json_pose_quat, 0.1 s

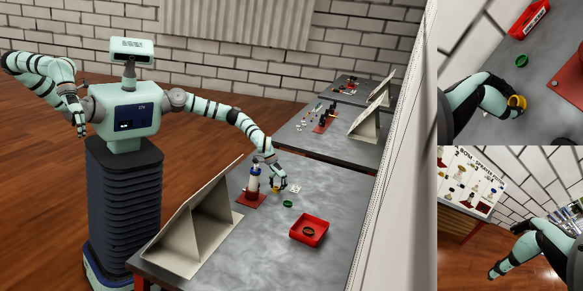R 420 -337 352, 0 0 -100, 100 0 0, 81, tips 13 -10 103, 18 89 104, 3 90 105. L 618 466 23, 0 0 -100, -93 -38 0, 25, tips 13 -18 105, 18 -56 106, 4 -55 106. Base. Camera 1616 -657 850, -72 56 -40, 57 81 10
{"right": {"position": [0.420, -0.337, 0.352], "rotation": [0.001, -0.707, -0.707, 0.000], "gripper": 0.081, "thumb": [0.013, -0.010, 0.103], "index": [0.018, 0.089, 0.104], "middle": [0.003, 0.090, 0.105]}, "left": {"position": [0.618, 0.466, 0.023], "rotation": [0.000, 0.830, -0.558, -0.001], "gripper": 0.025, "thumb": [0.013, -0.018, 0.105], "index": [0.018, -0.056, 0.106], "middle": [0.004, -0.055, 0.106]}, "base": [0.000, 0.000, 0.000]}

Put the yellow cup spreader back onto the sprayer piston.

{"left": {"gripper": 0.010, "thumb": [0.012, -0.017, 0.105], "index": [0.018, -0.049, 0.106]}, "base": [0.000, 0.000, 0.001]}
